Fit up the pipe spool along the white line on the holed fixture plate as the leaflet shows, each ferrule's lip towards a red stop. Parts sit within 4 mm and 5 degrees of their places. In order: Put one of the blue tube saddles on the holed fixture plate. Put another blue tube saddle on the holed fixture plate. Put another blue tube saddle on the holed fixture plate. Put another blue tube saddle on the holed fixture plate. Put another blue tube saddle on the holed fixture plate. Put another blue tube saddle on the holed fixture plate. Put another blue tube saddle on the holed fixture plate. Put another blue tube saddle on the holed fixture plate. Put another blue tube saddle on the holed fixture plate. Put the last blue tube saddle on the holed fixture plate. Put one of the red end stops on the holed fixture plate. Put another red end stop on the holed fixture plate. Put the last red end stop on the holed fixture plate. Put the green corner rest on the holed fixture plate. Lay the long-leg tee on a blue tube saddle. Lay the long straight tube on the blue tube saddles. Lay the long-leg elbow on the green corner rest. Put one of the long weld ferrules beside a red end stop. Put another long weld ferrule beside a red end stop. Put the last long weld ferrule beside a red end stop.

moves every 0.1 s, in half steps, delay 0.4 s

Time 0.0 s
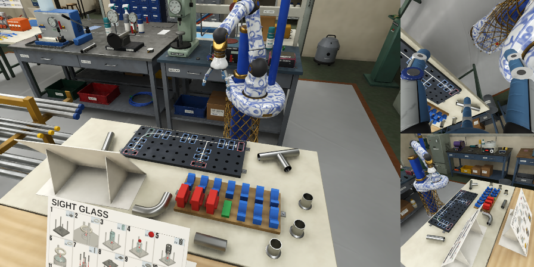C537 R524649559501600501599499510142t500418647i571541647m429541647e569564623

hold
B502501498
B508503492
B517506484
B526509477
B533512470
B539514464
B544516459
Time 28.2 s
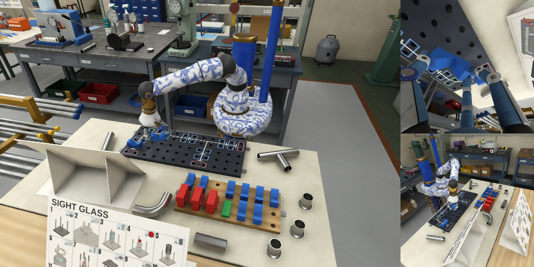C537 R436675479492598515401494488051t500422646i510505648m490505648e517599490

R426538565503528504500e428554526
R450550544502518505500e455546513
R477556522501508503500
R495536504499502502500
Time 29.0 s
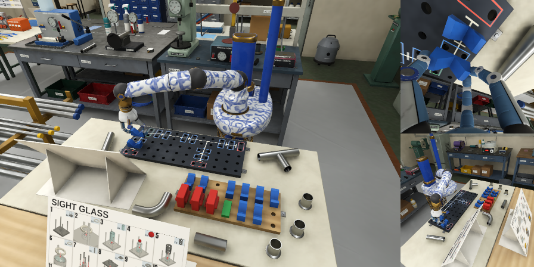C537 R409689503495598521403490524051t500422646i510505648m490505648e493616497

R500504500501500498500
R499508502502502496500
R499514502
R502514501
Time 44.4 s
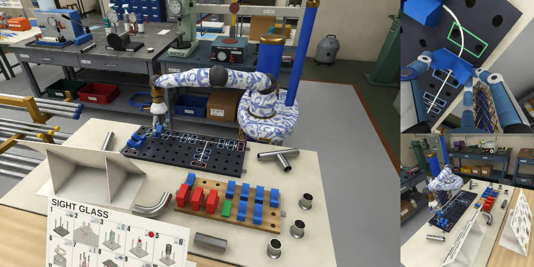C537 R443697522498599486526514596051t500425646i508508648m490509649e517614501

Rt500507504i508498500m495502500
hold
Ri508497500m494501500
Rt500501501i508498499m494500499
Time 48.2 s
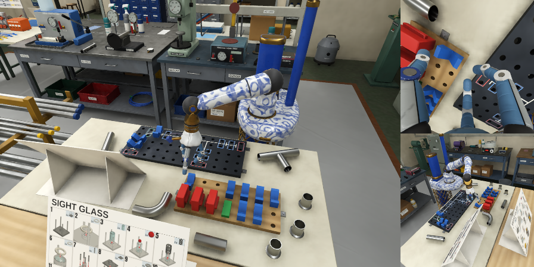C537 R489684437496599484526517595066t500418646i518511647m482511647e568607469

hold
R498506499t500498500
R498514499
R498520499498498499500
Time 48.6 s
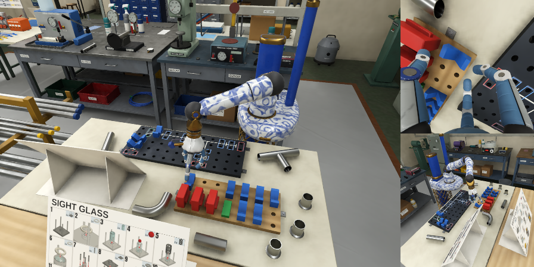C537 R490686435496599483526517595066t500418646i518511647m482511647e569607469

R499524497
R499526497500500500500
R499526497
R499526497
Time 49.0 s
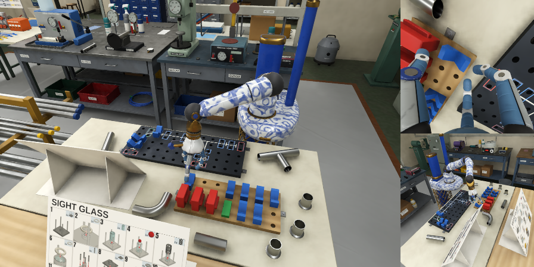C537 R489689435496598483526518595067t500416646i518511647m482511647e568608468

R499524497
R500520496
R499516497
Rt500499499
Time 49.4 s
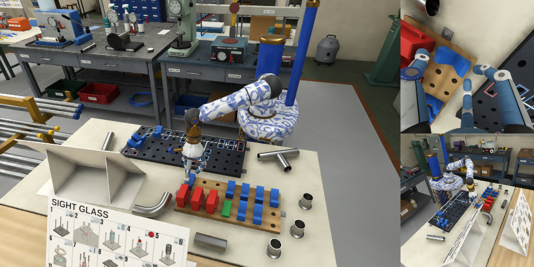C537 R489694434496598483526517595067t500416646i518511647m482511647e567611467

R500504500
Rt500499500
Rt500499500
Rt500501501i495497501m504497501
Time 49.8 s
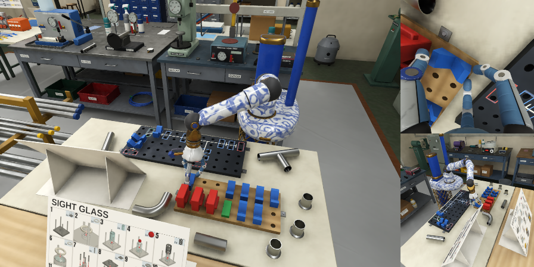C537 R489698433496598483526518595067t500416646i518511647m482511647e566613467

Rt500501499
Rt500501498m504497500
Ri494496499m505497500
Ri495497499m505497500
Rm506497499
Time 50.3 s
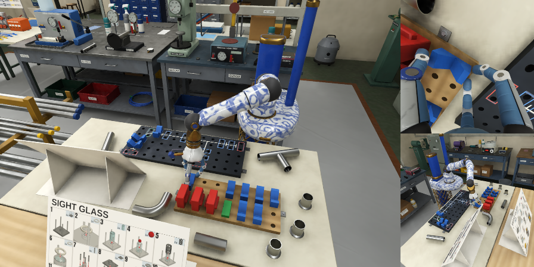C537 R489698433496598483526518595063t500417646i515509648m484509648e566613467

Ri497498499m506496498
Ri496497498m506496497
Ri495496498m505496497
hold
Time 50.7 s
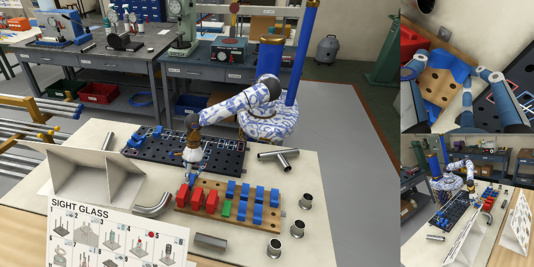C537 R489698433496598483526518595055t500417644i510506647m490506648e566613467

Rm502497498
Ri498497499m500497498
Ri500498499m499498499
R501498498i501498500m498499500
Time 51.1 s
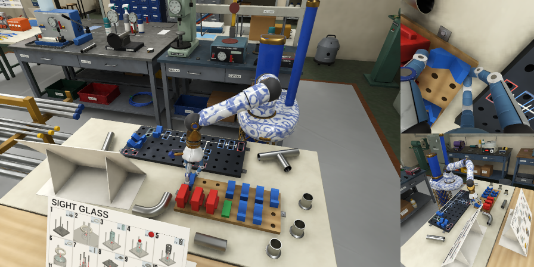C537 R489698434496598483526517595050t500417644i507504646m492504646e566613467

R501488498
R500476500e502496501
R498466499i502501500m500501501
R498460499i502503500
R500458500i502504500
R500462500
R500478500i499500500
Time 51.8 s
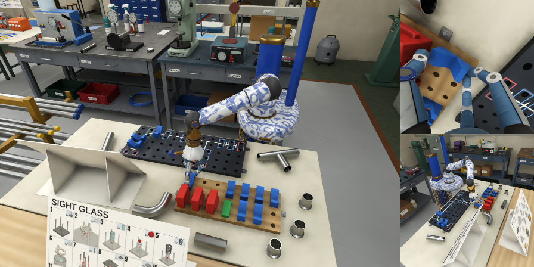C537 R489695434496598483526517595052t500417644i508504647m491504646e567612467

Ri499498500
hold
hold
Rt500504503i505502500m495503500
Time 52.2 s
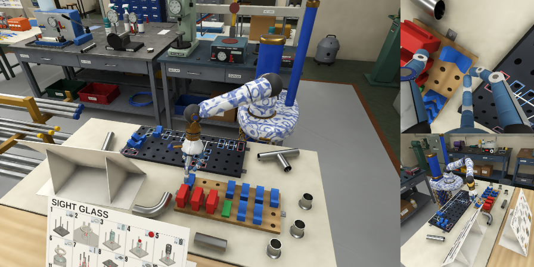C537 R489687433496598483526518595054t500417644i510507647m491505647e567608469

hold
Rt500502502i505503500
Rt500498500i505503500m495503500
Rt500496499i505503500m495503500
hold
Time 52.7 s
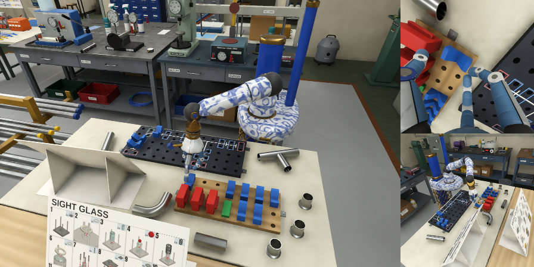C537 R489686433496598483526518595055t500419645i511506646m489506647e567608469

hold
hold
hold
R502500505
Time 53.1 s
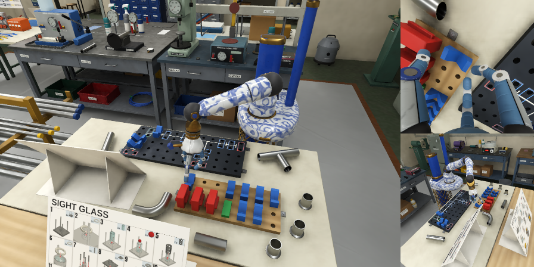C537 R489686433496598483526518595065t500417646i517510646m484510647e567608469

R504500509501498498500
R504504506
R502512501
R499518497
R499522497
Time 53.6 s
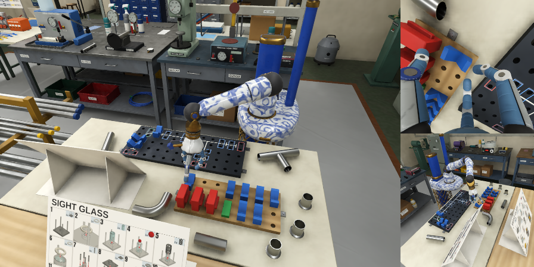C537 R489686434496598483526518595067t500416646i518510646m482510647e568608469

R499526497
R499526497
R499526497
R499526497e499518493
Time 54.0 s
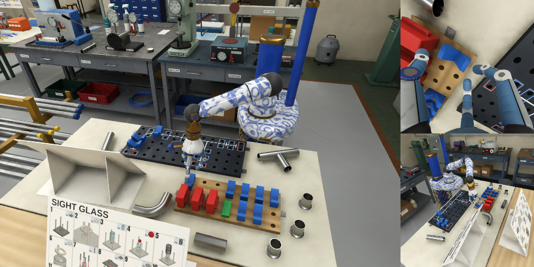C537 R489689434497599483525517595067t500416646i518510646m482510647e567609468

R499522497e499518493
R499516497
hold
Rt500497499
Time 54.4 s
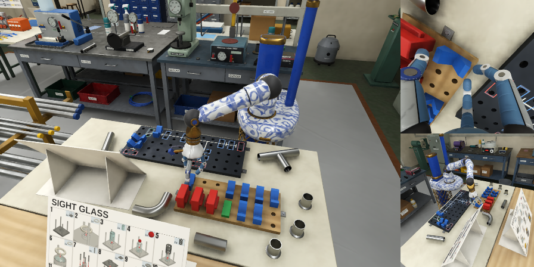C537 R489695434497599483525517595067t500416646i518510646m482510647e566612467

R500500500t500496499
hold
Ri495497501m505497501
Rt500499498
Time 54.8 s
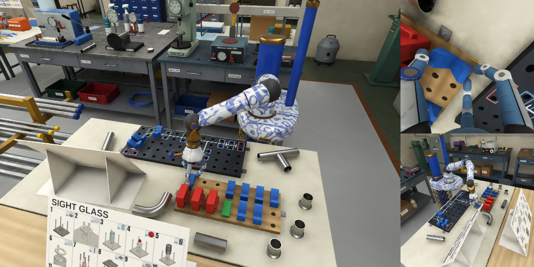C537 R489698433497599483525517595067t500417646i518510646m482510647e566614467

Rt500498497
Ri494497500m505497500
Rt500498498i494497499m505497500
Rm505496500
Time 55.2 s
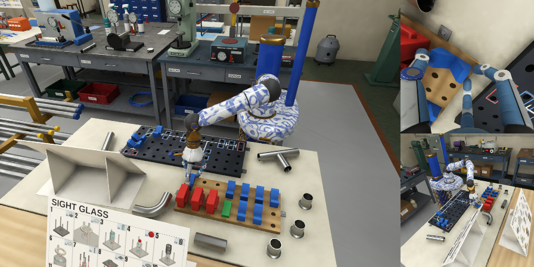C537 R489698433497599483525517595065t500416646i516509647m484509648e566614467

Rt500499498i496497498m506496498
R498500499i496496498m507495496
Rt500499498i496496498m507495496
Ri496496498m504496497
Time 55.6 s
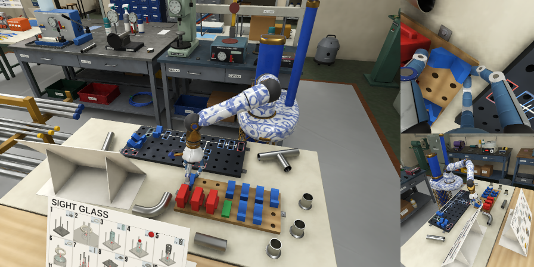C537 R489698433497599483525517595056t500416644i510506647m489506648e566614467

Ri498496498m501497497
Rm498498499
Ri500497499m497498499
Ri501497500m496498500
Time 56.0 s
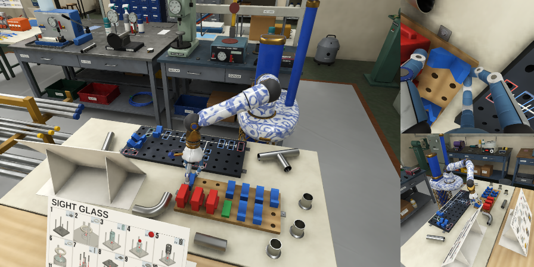C537 R489698433497599483525517595052t500415642i508505646m493505647e566614467

Ri503498500m496499500
hold
hold
hold
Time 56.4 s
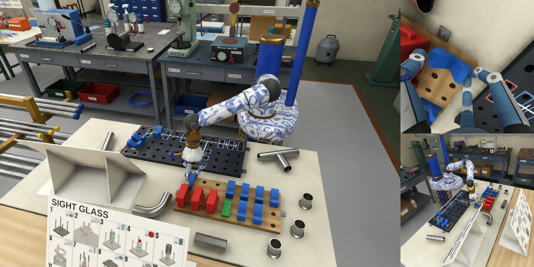C537 R489698434497599483525517595053t500415641i507504646m491504646e566614467

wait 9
R501488498
R501476498
R501464498
R500456500t500513505i499502501m504501501
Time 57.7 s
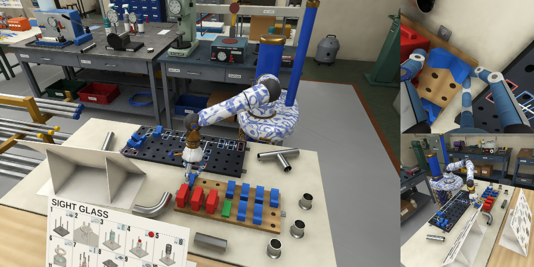C537 R489698433497599483525517595055t500415641i508505646m489505646e566614467

R500454500t500512505i497503501m504501501
R500458500t500512505i497503501
R500474500i499500500
Rt500502501i501499500
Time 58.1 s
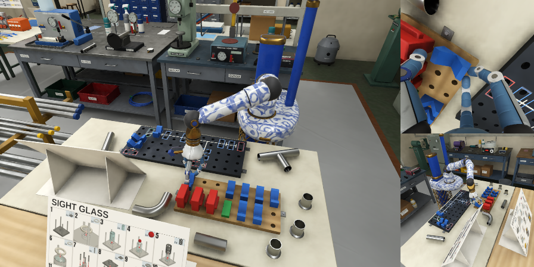C537 R489692433497599483525517595055t500416642i510503646m488504646e567610468

Rt500499500
Rt500499499
Rt500501499
R502500505499502502500
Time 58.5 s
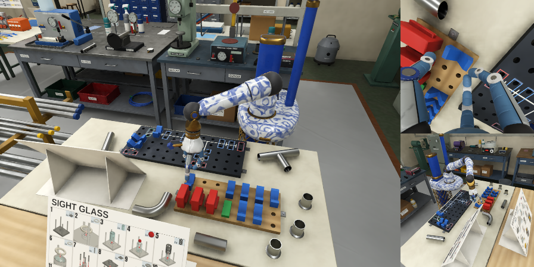C537 R489685433497599483525517595044t500429647i507506647m492505647e567608469

R503500513
R503500511
hold
hold
hold
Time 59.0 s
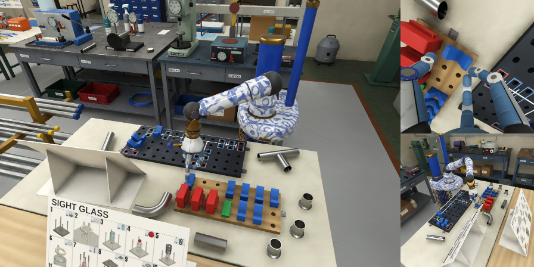C537 R489686434496598483526517595043t500430647i508505647m492505647e568607469

Rt500497501i508504499m492505499
hold
Rt500496501i509504500m491505500
Rt500494500
Rt500493499
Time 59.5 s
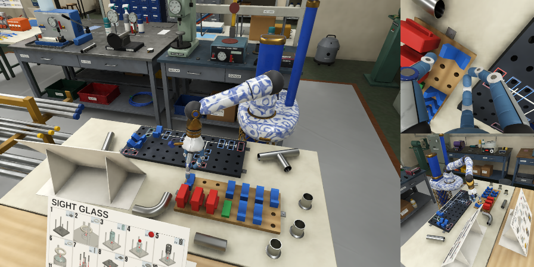C537 R490686435496598483526518595044t500430647i509506647m492505647e568607469

Rt500493498i501501500
Rt500496499
hold
hold
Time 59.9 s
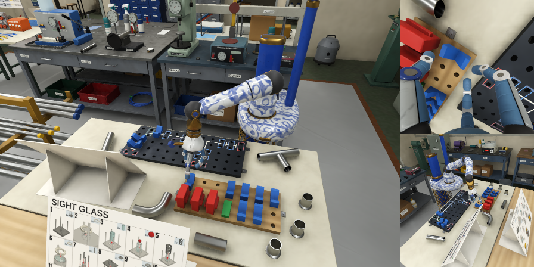C537 R490686435496598483526518595062t500423647i518510647m482510646e568607469

hold
R499508497
R497516496501498498500
R497522496e493518492
R497526496
R499526497
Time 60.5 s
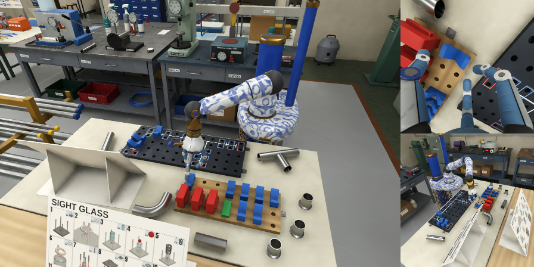C537 R490686435496598483526518595066t500418646i518510647m482510647e568607469

R499526497
R499526497
R499524497
R499522497
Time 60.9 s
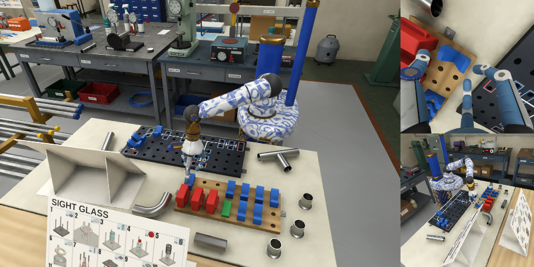C537 R489691434497599483525517595067t500418646i518510647m482510647e567610468

R498516499
R498508499
R500502500
hold
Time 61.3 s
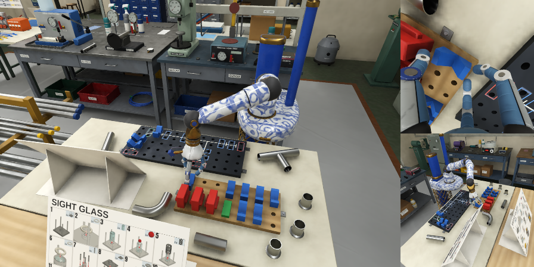C537 R489696433497599483525517595067t500418646i518510647m482510647e566613467

hold
Rt500509501i492495500m508495500
Rt500512501i492495501
Rt500510500i492495500m508495500
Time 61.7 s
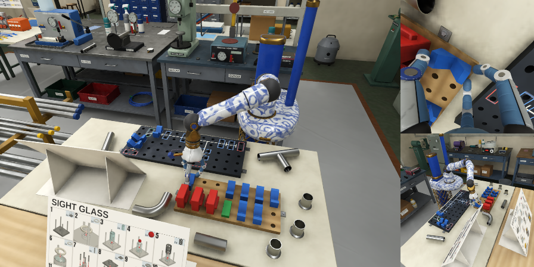C537 R489698433497599483525517595067t500418646i518510647m482510647e566613467

R500500500t500511499i491494499m509494499
Rt500515499i490492497m509493498
Rt500516501i490492496m510490496
Rt500515504i492492496m507490496
Rt500512507i495492497m505490497
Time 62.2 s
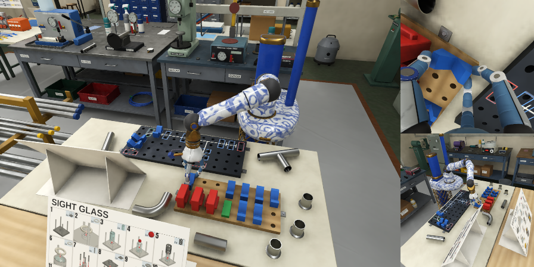C537 R489698433497599483525517595055t500423645i513509648m487509648e566613467

Ri497492497
hold
hold
hold
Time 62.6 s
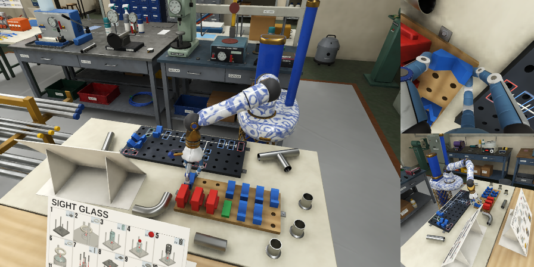C537 R489698433497599483525517595050t500425644i509509649m491509649e566613467

Rt500508499
Rt500509499
Rt500511498
Rt500513501
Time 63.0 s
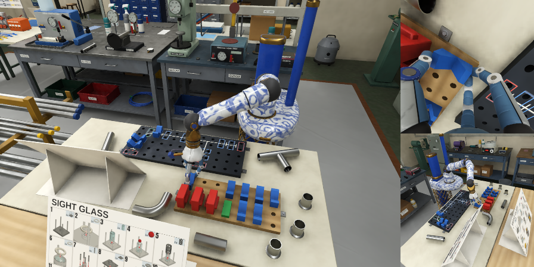C537 R489697433497599483525517595051t500424647i509508649m491508649e566613467

Rt500515504
Rt500513507
hold
hold
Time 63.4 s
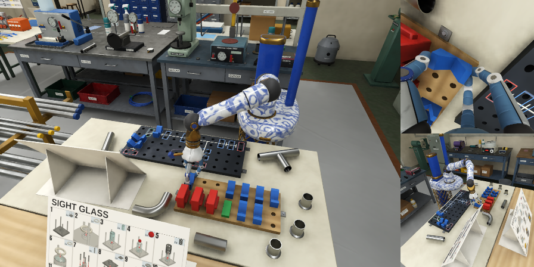C537 R489698433497599483525517595050t500424643i510507649m491507649e566613467

hold
hold
R500492500
R500480500
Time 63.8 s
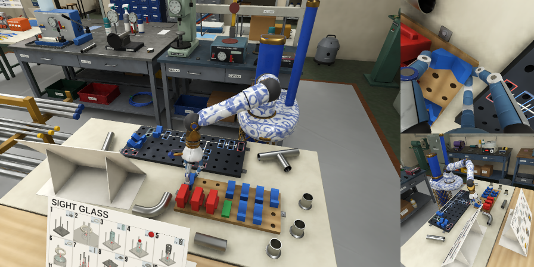C537 R489698433497599483525517595051t500423646i510507649m491508649e566613467

R500464500
R499454502
R499450502e506484505
R500458500
R501476498
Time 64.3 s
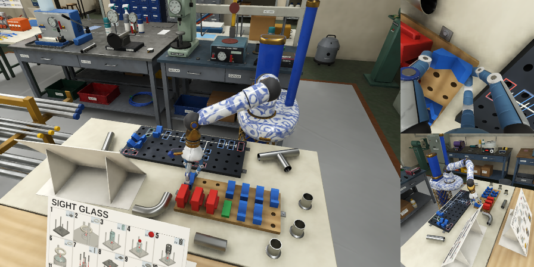C537 R489695433497599483525517595051t500424647i509508649m491508650e566611468

R500490500
hold
hold
R490492524
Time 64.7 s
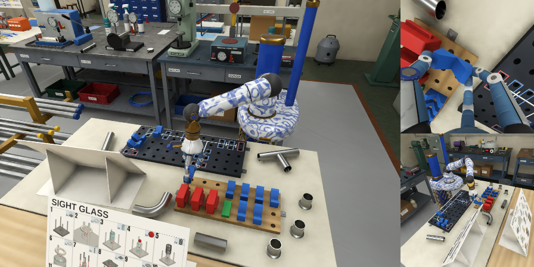C537 R489686433497599483525517595051t500424647i509508649m491508650e567608469

R480486553
R469486578
R464490592
R460494599503500499500e473484518
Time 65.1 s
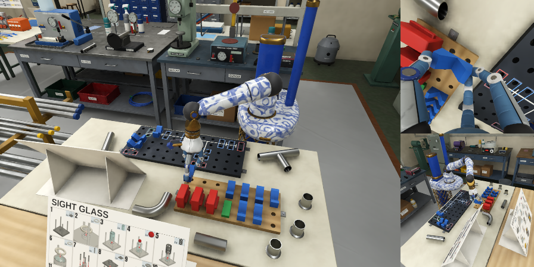C537 R489685434497599483525517595051t500424647i509508649m491508650e567607469

R459494602e467490517
R460498603503502499500
R460500603503502499500
R459502602
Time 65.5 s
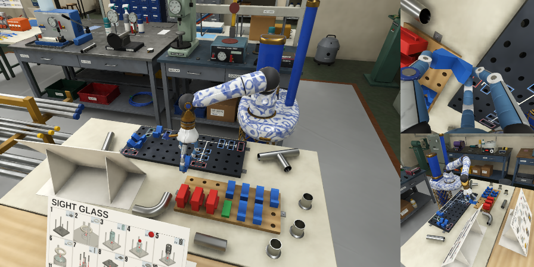C537 R482683450497598483525517595051t500424647i509508649m491508650e562602473

R459502602503502499500
R460504603504502500500e450502526
R461506602e450508526
R459508601e446508531
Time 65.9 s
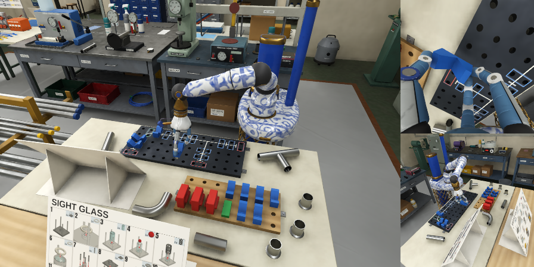C537 R474682472497599484526516595051t500424647i509508649m491508650e553600478

R459510602503500499500
R459514601
R463520593502502501500
R472530571
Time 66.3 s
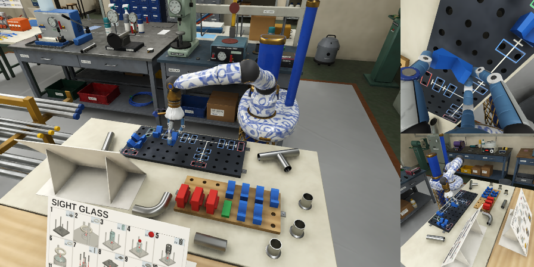C537 R465684494498599486527514595051t500424647i509508649m491508650e542601485

R483536545502500501500
R493524521
R498506508
hold
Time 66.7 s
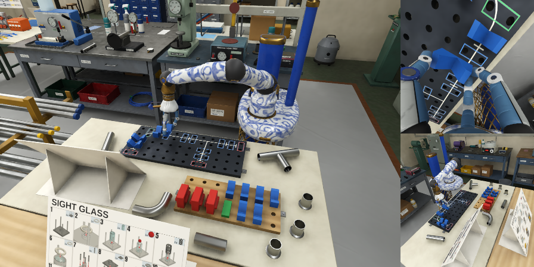C537 R457687515498599487527513595051t500424647i509508649m491508650e530604493

hold
R500500500
hold
R500502500498502499500
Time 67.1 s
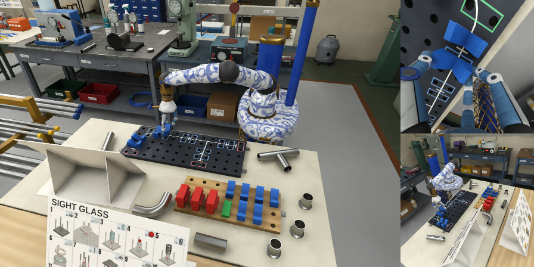C537 R456692519498599487527513595051t500424647i509508649m491508650e528605494

R500504500496502500500
R500508500496502500500
R502512501e494510499
R500516500
R500516500
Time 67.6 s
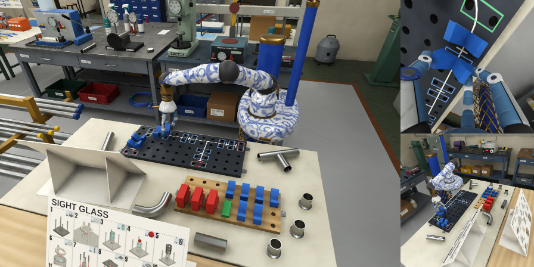C537 R455692519498599486528514595051t500424647i509508649m491508650e527605494

R500514500
R500514500
R500510500
hold
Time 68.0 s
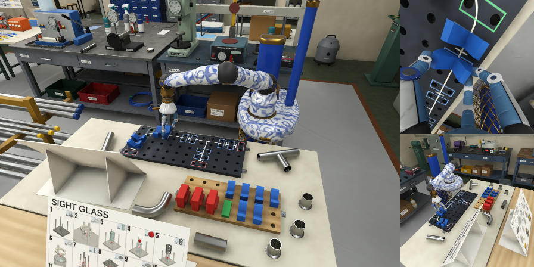C537 R455695519498599485528515595051t500424647i509508649m491508650e526607494

hold
Rt500499501i508504499m492504499
Rt500502503
Rt500504503i509503499m491503499
